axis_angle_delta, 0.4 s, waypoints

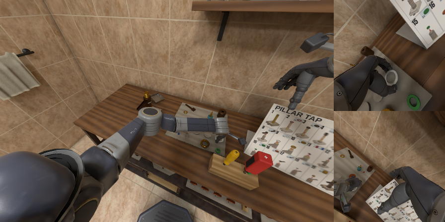R 531 -262 388, 0 0 -100, 100 0 0, 96, tips 15 -12 123, 21 106 124, 4 106 125, -13 107 122, -28 104 102. L 564 -164 23, 0 0 -100, -90 44 0, 43, tips 15 -16 124, 23 -75 125, 7 -75 125, -10 -40 64, -21 -39 58. Base. Head 18 44. Camera 112 24 614, 68 22 -70, 31 -95 0

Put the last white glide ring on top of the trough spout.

right position: 0.0 0.0 0.0; rotation: -0.80 0.60 0.02 0.1
left position: 0.1 0.2 1.1; rotation: -0.35 -0.93 0.13 0.1; gripper: 2.8; thumb: 0.1 -1.3 -0.2; index: 0.0 0.5 -0.1; middle: 0.0 0.6 -0.1; ring: 0.0 0.0 -0.5; little: 0.1 0.0 -0.3
base: 0.0 0.0 0.0
